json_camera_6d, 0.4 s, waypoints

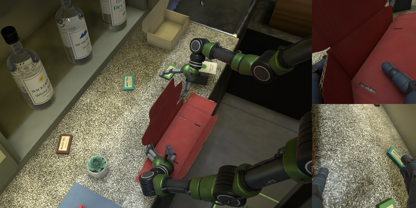R 74 -85 1542, -77 56 32, -61 -79 -9, 126, tips 0 -75 145, 12 74 146, -12 74 146. L 17 188 1411, -12 -57 81, 94 19 27, 64, tips 0 41 145, 12 -40 146, -12 -40 146. Base. Camera 1287, 0 -58 -82
{"right": {"position": [0.074, -0.085, 1.542], "rotation": [-0.203, 0.266, -0.942, -0.610, -0.787, -0.091], "gripper": 0.126, "thumb": [0.000, -0.075, 0.145], "index": [0.012, 0.074, 0.146], "middle": [-0.012, 0.074, 0.146]}, "left": {"position": [0.017, 0.188, 1.411], "rotation": [0.311, -0.799, -0.515, 0.943, 0.193, 0.270], "gripper": 0.064, "thumb": [0.000, 0.041, 0.145], "index": [0.012, -0.040, 0.146], "middle": [-0.012, -0.040, 0.146]}, "base": [0.000, 0.000, 0.000]}

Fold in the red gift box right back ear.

{"right": {"position": [0.100, -0.068, 1.538], "rotation": [-0.455, 0.114, -0.883, -0.515, -0.842, 0.157], "gripper": 0.126, "thumb": [0.000, -0.071, 0.146], "index": [0.012, 0.071, 0.147], "middle": [-0.012, 0.071, 0.147]}, "left": {"position": [0.019, 0.193, 1.417], "rotation": [0.330, -0.804, -0.495, 0.935, 0.206, 0.290], "gripper": 0.067, "thumb": [0.000, 0.046, 0.146], "index": [0.012, -0.035, 0.146], "middle": [-0.012, -0.041, 0.146]}, "base": [0.000, 0.000, 0.000]}
